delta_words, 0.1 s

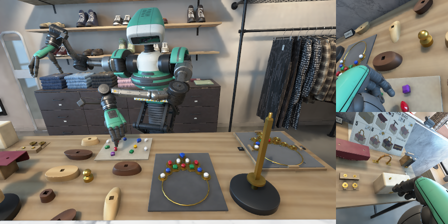R -614 110 844, 0 100 0, -61 0 -79, 96, tips 15 -12 123, 21 106 124, 4 106 125, -13 107 122, -28 104 102. L -240 373 597, -1 100 0, -52 0 85, 17, tips 15 -25 124, 15 -70 125, 6 -44 74, -10 -40 66, -21 -39 60. Base. Camera 421, -1 38 93, 100 3 0

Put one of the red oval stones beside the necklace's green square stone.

R right 0 L down 2 cw 1 close 1t500500500i500500500m500500500r500499500l501500500 B500500500
